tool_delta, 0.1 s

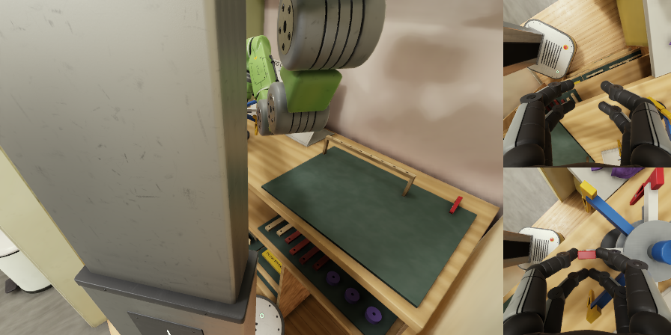R -66 406 887, -34 94 -1, 5 3 100, 23, tips 18 -19 146, 18 20 146, -18 9 146, -18 -4 147. L -206 401 712, 5 100 1, -21 0 98, 39, tips 18 27 147, 18 -27 146, -18 -27 147, -18 27 146. Base. Camera 558, 0 60 80, 100 0 0

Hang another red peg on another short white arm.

R499500503500500500485t500502499i500497499m500497499r500504498 L500500500500500500501t500501499i500500500m500500500r500500500 B500500500
